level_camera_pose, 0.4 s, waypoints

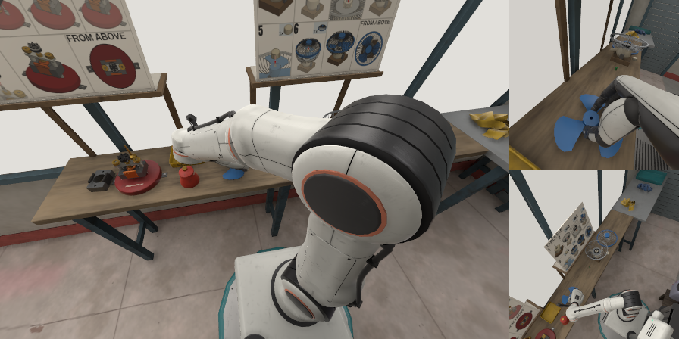R -82 553 508, -14 91 39, 95 1 32, 22, tips 21 35 176, 22 94 178, 9 62 100, -14 57 90, -30 56 81. Base. Camera 1369, 0 77 63, 100 0 0
R480638377486591539595501532022t500500500i500500500m500500500r500500500l500500500 B500500500

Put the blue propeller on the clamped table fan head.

R491627379486591539595502532007t501513497i502486496m500500493r499501493l500501495
